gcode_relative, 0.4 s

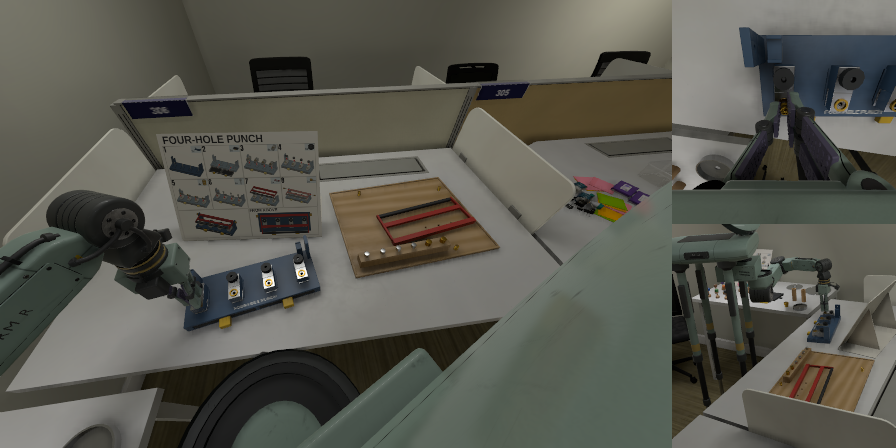R 561 114 82, 1 0 -100, -24 -97 0, 8. Base. Head -32 48. Camera 223 -42 542, 57 -36 -74, -53 -85 0

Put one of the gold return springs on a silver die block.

G91 G1 X0.7 Y-1.1 Z-4.0 A0.0 B0.0 C0.0 S0.3
